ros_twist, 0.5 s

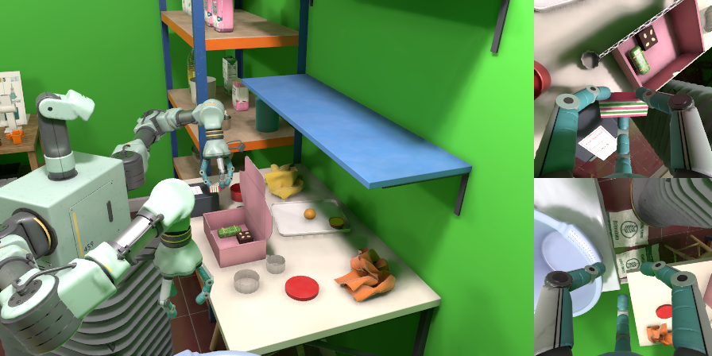R 426 -146 192, 0 0 -100, 0 100 0, 58, tips 0 -37 146, 32 18 147, -32 18 146. L 228 457 140, 22 -29 -93, 58 -73 37, 44, tips 0 29 146, 26 -14 145, -27 -16 146. Base. Camera 840 -786 846, -30 84 -44, 94 34 1

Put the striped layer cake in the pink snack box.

right_twist: {linear: {x: 0.001, y: 0.000, z: 0.000}, angular: {x: 0.00, y: 0.00, z: 0.00}}
right_gripper: {position: 0.058}
right_thumb: {thumb_x: 0.000, thumb_y: 0.000, thumb_z: 0.000}
right_index: {index_x: 0.000, index_y: 0.000, index_z: 0.000}
right_middle: {middle_x: 0.000, middle_y: 0.000, middle_z: 0.000}
left_twist: {linear: {x: 0.156, y: -0.206, z: -0.017}, angular: {x: 0.48, y: -0.21, z: -1.09}}
left_gripper: {position: 0.029}
left_thumb: {thumb_x: 0.000, thumb_y: 0.000, thumb_z: 0.000}
left_index: {index_x: 0.000, index_y: 0.000, index_z: 0.000}
left_middle: {middle_x: 0.000, middle_y: 0.000, middle_z: 0.000}
cmd_vel: {linear: {x: 0.000, y: 0.000}, angular: {z: 0.000}}
